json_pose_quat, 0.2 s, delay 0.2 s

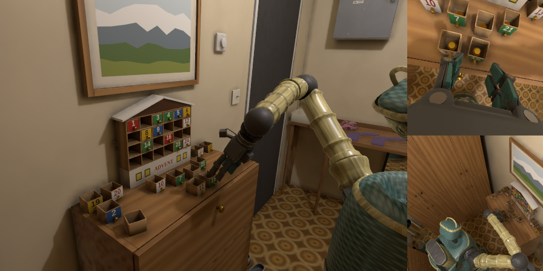R 549 -134 82, 47 -19 -86, -37 -93 0, 59. Camera 368 634 468, 30 -90 -32, -94 -33 3
{"arm": {"position": [0.549, -0.134, 0.082], "rotation": [0.050, 0.947, -0.184, 0.258], "gripper": 0.059}}

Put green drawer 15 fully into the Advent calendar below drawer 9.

{"arm": {"position": [0.547, -0.135, 0.080], "rotation": [0.051, 0.948, -0.184, 0.255]}}
